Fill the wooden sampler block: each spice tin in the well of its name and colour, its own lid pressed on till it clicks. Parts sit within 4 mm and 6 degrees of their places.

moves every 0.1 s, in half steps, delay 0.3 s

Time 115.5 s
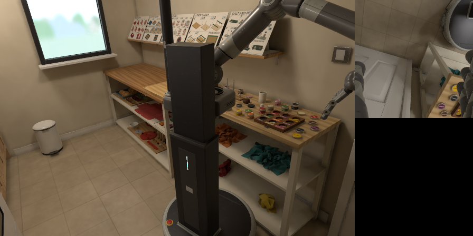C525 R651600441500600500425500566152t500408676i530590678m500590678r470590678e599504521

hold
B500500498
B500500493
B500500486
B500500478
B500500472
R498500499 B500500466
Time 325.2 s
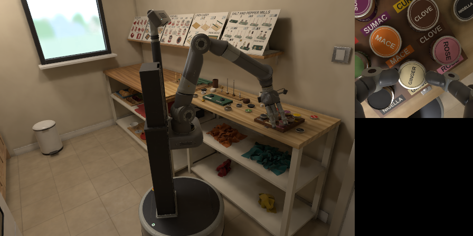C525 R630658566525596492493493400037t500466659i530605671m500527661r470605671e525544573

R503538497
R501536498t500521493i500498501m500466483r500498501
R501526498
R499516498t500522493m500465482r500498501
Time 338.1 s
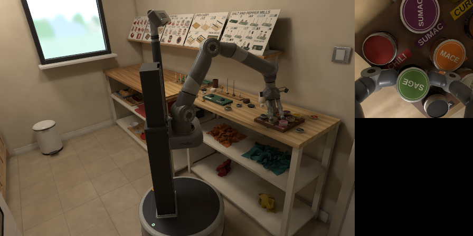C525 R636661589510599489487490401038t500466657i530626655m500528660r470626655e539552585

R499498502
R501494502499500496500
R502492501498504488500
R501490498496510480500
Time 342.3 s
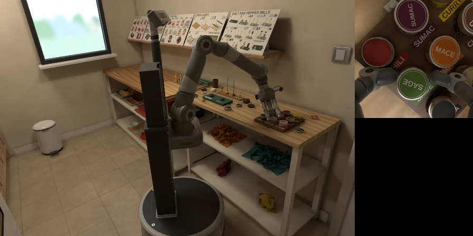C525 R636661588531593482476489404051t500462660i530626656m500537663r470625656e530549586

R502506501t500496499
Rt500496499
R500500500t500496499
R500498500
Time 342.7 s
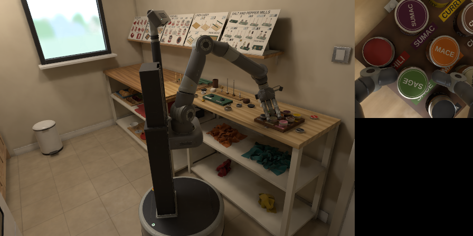C525 R636661589531593482476490403050t500464660i530625657m500537664r470626656e530548586

R500496500t500498501
R500492500t500501502
R500488500t500501502
R499484498t500501502
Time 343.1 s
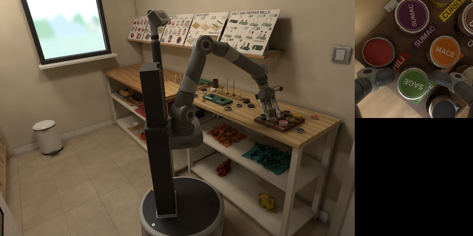C525 R636661589531593482476489404054t500460659i530625657m500537664r470625657e530549586

R501478496
R503468491500504500500
R510464478501506502500
R521466458501508502500
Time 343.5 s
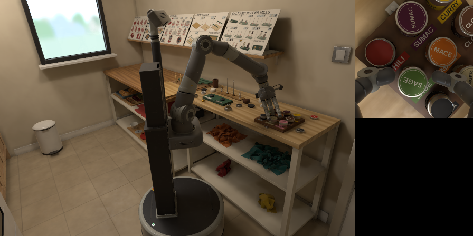C525 R637659589531593482476489404054t500460661i530625657m500537664r470625657e529548586

R530474434503512503500
R538484417503516503500
R543494409503518503500
R545498407505520503500
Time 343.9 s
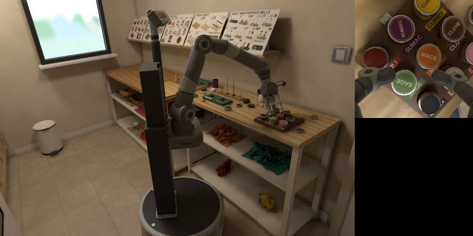C525 R640651582529594481471489405054t500460662i530625657m500537664r470625657e530548583

R544500405505520503500
R542506404503520503500
R540514411502518501500
R534526427504516501500
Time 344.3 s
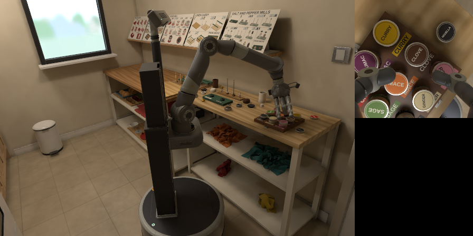C525 R648649564524595480459491409054t500460662i530625657m500537664r470625657e538551581

R524536447502512501500
R514540471500506500500
R505532488499504498500
R501516496
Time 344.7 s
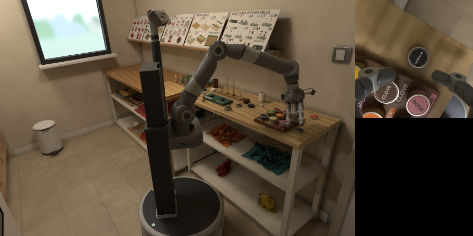C525 R657654543518596480446493416054t500460662i530625657m500537664r470625657e553559576

hold
hold
hold
R500510500
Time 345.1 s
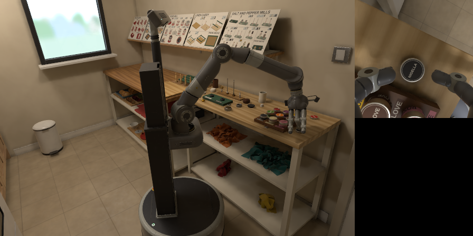C525 R659659540518596480444493418054t500460662i530625657m500537664r470625657e555561576

R498520501
R498526501
R500526500
R499522498
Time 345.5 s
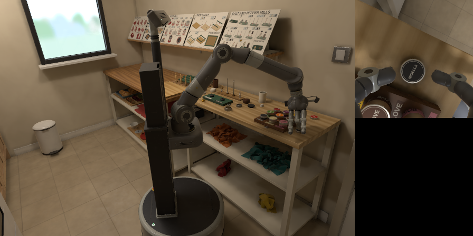C525 R658662541518596480444493418054t500460662i530625657m500537664r470625657e556561577

R500516500
R500508500
hold
hold
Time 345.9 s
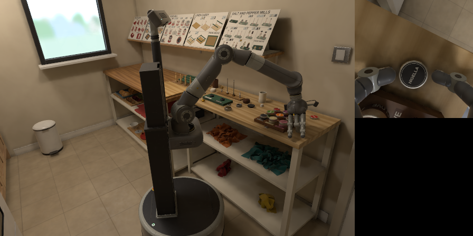C525 R658666540518596480444493417054t500460662i530625657m500537664r470625657e557562577

Rt500505497m500495497
hold
Rm500495497
Rm500497499
Rm500495499
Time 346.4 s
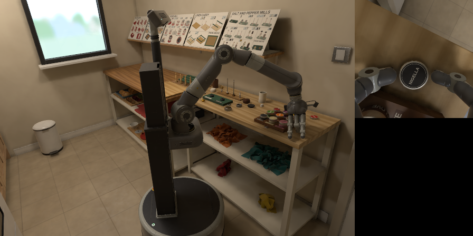C525 R658667540518596480444493417047t500464659i530625657m500534662r470625657e557562577

Rt500501500m500495500
Rt500500501i500499501m500495498r500499501
Rt500508497i500496503m500486494r500496503
Rt500507498i500494505m500489496r500494505
Rt500507497i500494505m500489496r500494505
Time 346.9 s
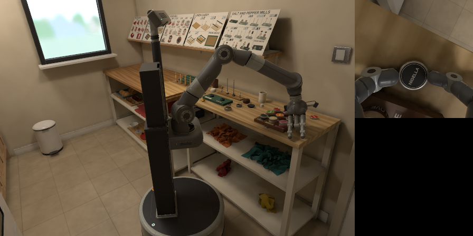C525 R658667540518596480444493417039t500466658i530625657m500529660r470625657e557562577

R500496500t500508497i500492506m500488496r500492506
R500486500i500492506m500487495r500492506
R499472502t500509497i500493505m500486494r500493505
R495460504500498500500i500493504m500485494r500493504
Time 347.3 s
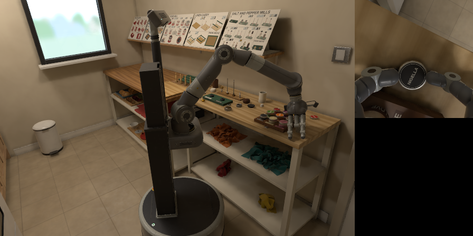C525 R658667540518596480444493417038t500466658i530619662m500528660r470619662e557562577

R487452512501494502500t500510496i500494504m500484493r500494504
R475446527500492500500t500511496i500493504m500483493r500493504
R456454547500490500500i500492505r500492505
R438468565500488500500t500510496i500493504m500484493r500493504
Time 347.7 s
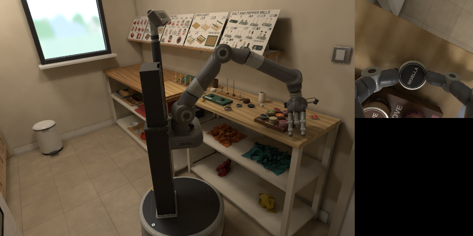C525 R658661541518596480444493417038t500466658i530610668m500528660r470610668e555560577

R430484573501486502500i500494503m500485493r500493503
R425494577501486502500t500509497i500496502m500486494
R426500579501486502500i500496502r500495502
R426502579499486502500t500508497i500496502m500487495
